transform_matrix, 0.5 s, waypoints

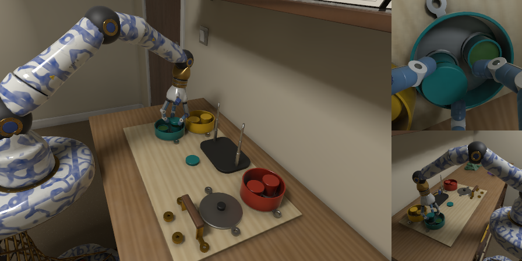R 561 172 78, -19 -3 -98, -60 79 9, 50, tips 0 -33 147, 23 13 145, -32 21 147. Base. Camera 242 -639 589, 39 74 -54, 90 -44 5
matrix: -0.774 -0.604 -0.187 0.561 -0.611 0.791 -0.030 0.172 0.166 0.091 -0.982 0.078; gripper: 0.050; thumb: 0.000 -0.033 0.147; index: 0.023 0.013 0.145; middle: -0.032 0.021 0.147
base: 0.000 0.000 0.000

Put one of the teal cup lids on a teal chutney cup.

matrix: -0.774 -0.604 -0.187 0.565 -0.611 0.791 -0.030 0.171 0.166 0.091 -0.982 0.057; gripper: 0.035; thumb: 0.000 -0.028 0.146; middle: -0.028 0.014 0.145
